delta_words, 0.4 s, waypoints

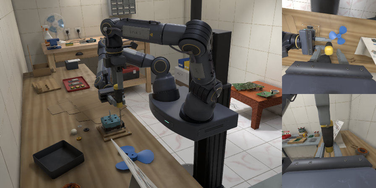R -114 410 915, 43 5 -90, -90 0 -43, 27. L -112 327 914, 0 100 0, 43 0 -90, 52. Base. Camera 640, -2 38 92, 100 5 0

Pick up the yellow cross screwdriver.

R down 1 near 1 close 27 L down 58 tipaway 0 B500500500
